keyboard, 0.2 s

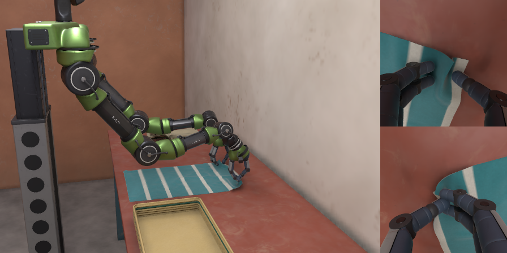R 213 694 1589, 3 100 2, -100 3 -7, 0, tips 0 0 141, 12 3 145, -12 3 144. L 150 722 1853, -4 100 -4, 91 5 41, 23, tips 0 20 143, 12 -21 145, -12 -20 146. Base. Camera 1539, 0 28 96, 100 0 0

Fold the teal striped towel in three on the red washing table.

L> a2 s1 j1 x1 thumb 0 1 1 index 0 0 1 middle 0 0 1
